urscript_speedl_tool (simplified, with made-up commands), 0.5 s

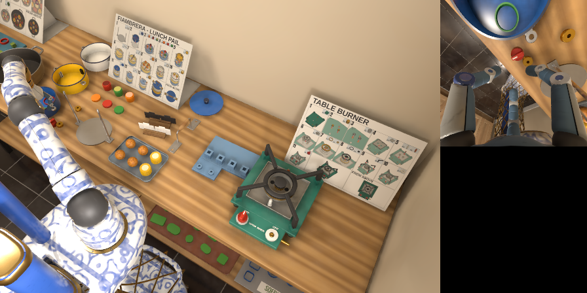R -731 1114 966, -1 100 -1, 99 0 -14, 50, tips 0 -33 147, 28 16 147, -29 17 147. Base. Camera 2079, 1 81 58, 100 -1 0

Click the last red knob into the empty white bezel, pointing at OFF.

speedl(in_tool([-0.001, -0.001, 0.013, 0.00, 0.00, 0.00]), a=5)
rq_move(166)
set_thumb([0.000, 0.000, 0.000])
set_index([0.000, 0.000, 0.000])
set_middle([0.000, 0.000, 0.000])
set_base([0.000, 0.000, 0.000])
